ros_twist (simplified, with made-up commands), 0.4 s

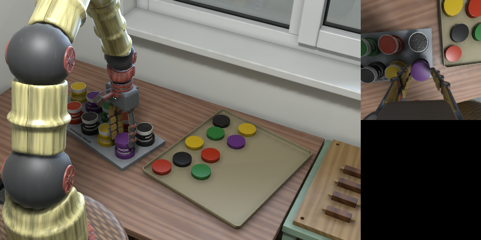R 480 304 82, -1 0 -100, 0 -100 0, 57. Base. Camera -318 -705 1117, 57 56 -60, 71 -70 2

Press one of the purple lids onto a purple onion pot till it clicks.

twist: {linear: {x: -0.002, y: 0.000, z: 0.000}, angular: {x: 0.00, y: 0.00, z: 0.00}}
gripper: {position: 0.073}
cmd_vel: {linear: {x: 0.000, y: 0.000}, angular: {z: 0.000}}
